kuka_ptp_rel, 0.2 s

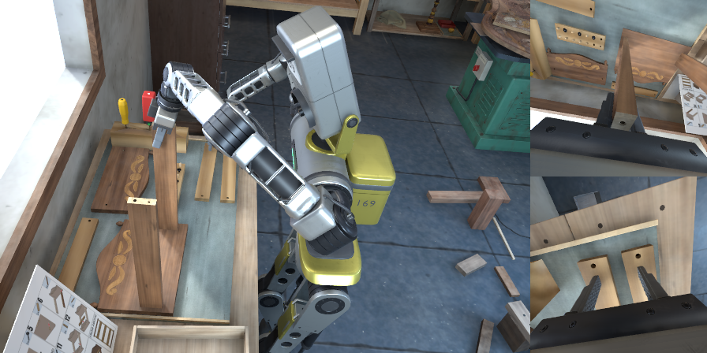R joints 28 89 -66 94 -94 52 -83, 295 -514 37, 0 0 -100, -100 3 0, 65. L joints 130 -12 -116 70 -55 72 69, 456 -111 374, 28 -1 -96, 3 100 0, 18. Torso joints 465. Base. Camera 282 883 1166, -9 -74 -67, -99 2 11

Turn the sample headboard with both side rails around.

R: PTP_REL {A1 -0.04, A2 0.06, A3 -0.04, A4 0.02, A5 0.06, A6 -0.11, A7 -0.05}
L: PTP_REL {A1 0.81, A2 0.67, A3 0.63, A4 -0.31, A5 0.40, A6 1.20, A7 -0.71}
L: GRIP(0.3)
